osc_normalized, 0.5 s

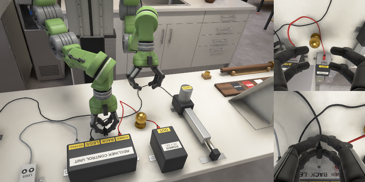R 551 34 55, 4 0 -100, -11 99 0, 0, tips 19 -2 146, 18 7 147, -18 12 146, -18 -13 146. L 459 199 151, 32 0 -95, -12 99 -4, 40, tips 18 28 131, 18 -28 131, -18 -28 131, -18 28 131. Base. Camera 1061 25 630, -76 18 -62, 18 98 7

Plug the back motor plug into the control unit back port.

[0.150, 0.012, 0.003, 0.000, 0.000, 0.000, 1.00, 0.000, 0.000, 0.000, 0.000, 0.000, 0.000, 0.000, 0.000, 0.000, 0.000, 0.000, 0.000, -0.003, -0.001, 0.002, 0.000, 0.000, 0.000, 0.37, 0.000, 0.000, 0.000, 0.000, 0.000, 0.000, 0.000, 0.000, 0.000, 0.000, 0.000, 0.000, 0.000, 0.000, 0.000]
